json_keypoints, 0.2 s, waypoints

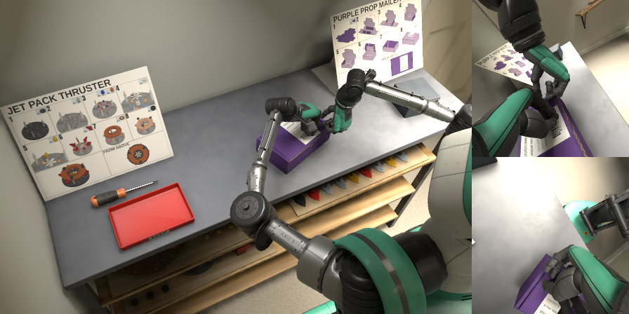R 600 -67 87, 67 26 -70, -65 -26 -72, 10, tips 15 33 124, 23 59 125, 6 55 123, -10 40 66, -21 39 60. L 579 1 78, -4 -16 -99, -32 94 -13, 0, tips 16 -44 123, 24 -50 126, 6 -47 123, -10 -43 56, -22 -42 51. Base. Camera -104 555 1035, 56 -24 -79, -39 -92 1
{"right": {"points": [519.6, -98.3, 171.0, 609.3, -63.5, 97.8, 590.1, -71.1, 76.6], "thumb": [14.9, 32.7, 124.0], "index": [23.2, 59.3, 124.7], "middle": [5.9, 55.3, 122.9], "ring": [-10.0, 40.3, 66.0], "little": [-21.1, 38.8, 59.5]}, "left": {"points": [583.9, 19.5, 196.9, 576.1, 10.2, 77.1, 582.5, -8.5, 79.8], "thumb": [15.8, -43.6, 122.9], "index": [23.9, -50.3, 125.6], "middle": [5.9, -46.8, 123.0], "ring": [-10.0, -43.3, 56.0], "little": [-22.2, -41.7, 51.2]}, "base": [0.0, 0.0, 0.000]}

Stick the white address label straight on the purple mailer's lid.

{"right": {"points": [520.3, -97.0, 164.8, 612.6, -61.4, 94.3, 588.0, -71.0, 67.3], "thumb": [14.9, 31.8, 123.9], "index": [23.5, 63.2, 125.6], "middle": [6.9, 69.3, 126.9], "ring": [-10.1, 40.3, 66.1], "little": [-21.6, 38.8, 59.6]}, "left": {"points": [600.9, 25.7, 191.6, 591.7, 16.8, 71.9, 598.2, -2.0, 74.4], "thumb": [15.8, -53.4, 119.1], "index": [22.5, -44.8, 123.1], "middle": [5.8, -44.2, 122.3], "ring": [-10.0, -43.4, 55.7], "little": [-21.9, -41.7, 51.2]}, "base": [0.0, -0.1, 0.000]}
